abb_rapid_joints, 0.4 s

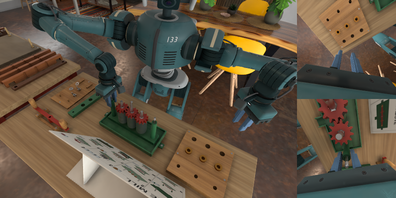R joints 114 38 -114 129 -80 72 4, 331 -124 932, 0 -1 -100, 99 -16 0, 25. L joints 90 91 -67 125 103 -107 -18, 306 385 1029, 1 0 -100, -82 -58 -1, 27. Torso joints 358. Base. Camera 740 201 1475, -66 -24 -72, -38 92 5
T_ROB_R: MoveAbsJ [114.4,38.0,-114.3,128.6,-79.8,72.1,4.1], vmax, fine, tool0;
T_ROB_R: g_MoveTo 25.1;
T_ROB_L: MoveAbsJ [89.6,90.8,-67.4,125.2,103.0,-107.4,-18.5], vmax, fine, tool0;
T_ROB_L: g_MoveTo 26.8;
Set_torso [357.6];
Set_base [0.0,0.0,0.0];

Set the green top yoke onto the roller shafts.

T_ROB_R: MoveAbsJ [114.6,38.1,-114.1,128.6,-79.5,72.4,4.0], vmax, fine, tool0;
T_ROB_R: g_MoveTo 32.6;
Set_base [-0.1,-0.1,0.0];
